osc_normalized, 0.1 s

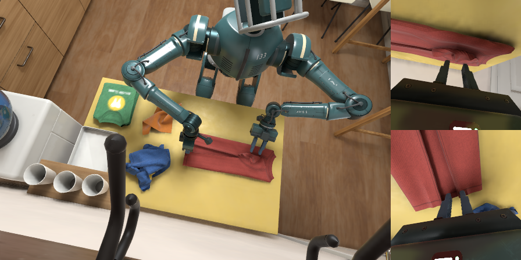R 482 -162 791, 26 0 -96, 96 -1 26, 21. L 438 152 821, 74 -8 -67, 10 99 -1, 30. Base. Camera 735 -144 1796, -33 0 -94, -17 98 6

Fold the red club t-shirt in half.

[-0.011, -0.004, 0.013, -0.016, -0.010, 0.041, 0.57, 0.011, -0.015, 0.016, 0.005, 0.027, 0.000, 0.46, 0.000, 0.000, 0.000]
